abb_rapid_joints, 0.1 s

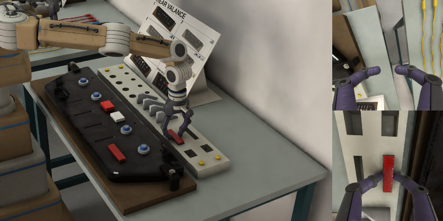R joints 88 30 -126 38 -63 27 -75, 486 -456 27, 0 0 -100, -100 0 0, 20, tips 0 -18 146, 0 19 146. L joints 116 44 -119 121 -72 9 64, 338 300 141, 0 0 -100, 17 98 0, 26, tips 0 22 130, 0 -21 130. Torso joints 533. Base. Camera -308 -1707 1031, 44 73 -52, 87 -50 4
T_ROB_R: MoveAbsJ [88.4,30.3,-126.2,37.9,-62.7,27.1,-74.8], vmax, fine, tool0;
T_ROB_R: g_MoveTo 20.5;
T_ROB_R: Set_thumb [0.0,-18.0,146.1];
T_ROB_R: Set_index [0.0,19.1,146.4];
T_ROB_L: MoveAbsJ [115.5,44.4,-118.6,121.3,-71.9,9.1,64.0], vmax, fine, tool0;
T_ROB_L: g_MoveTo 26.0;
T_ROB_L: Set_thumb [0.0,21.7,129.7];
T_ROB_L: Set_index [0.0,-20.9,130.4];
Set_torso [532.9];
Set_base [0.0,0.0,0.0];

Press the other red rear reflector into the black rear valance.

T_ROB_R: MoveAbsJ [88.1,30.2,-126.2,37.9,-62.6,27.1,-74.7], vmax, fine, tool0;
T_ROB_R: g_MoveTo 2.7;
T_ROB_R: Set_thumb [0.0,-7.7,142.3];
T_ROB_R: Set_index [0.0,4.4,141.2];
T_ROB_L: MoveAbsJ [115.5,44.3,-118.6,121.2,-71.9,9.2,63.9], vmax, fine, tool0;
T_ROB_L: Set_thumb [0.0,21.9,129.7];
T_ROB_L: Set_index [0.0,-21.2,130.5];
Set_base [0.0,0.3,0.0];
